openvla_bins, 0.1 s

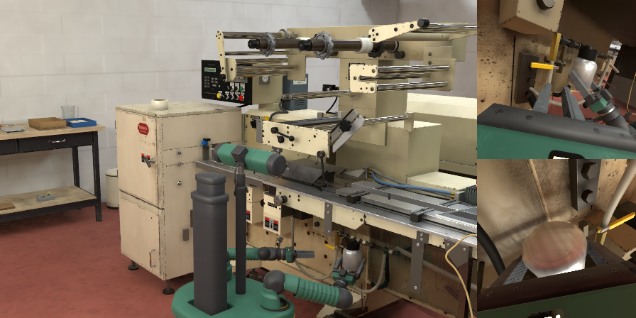R 601 527 2958, 49 -67 56, -81 -12 57, 109. L 399 516 3050, 100 1 -1, -1 20 -98, 24. Base. Camera 1622, 0 -98 -20

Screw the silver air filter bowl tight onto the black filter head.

128 128 127 128 156 134 252 128 128 128 128 128 128 55 128 128 128
